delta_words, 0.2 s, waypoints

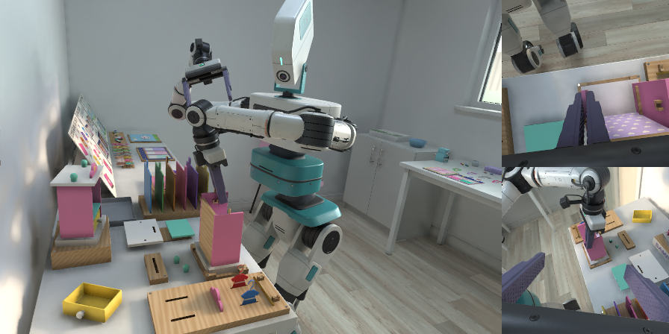R -127 127 1140, 25 64 -72, -94 35 -2, 128. L -50 377 915, 28 95 12, 41 0 -91, 5. Base. Camera 1305, 3 29 96, 100 -9 0

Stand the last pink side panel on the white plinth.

R away 1 L left 1 down 12 ccw 1 close 5 B500500500
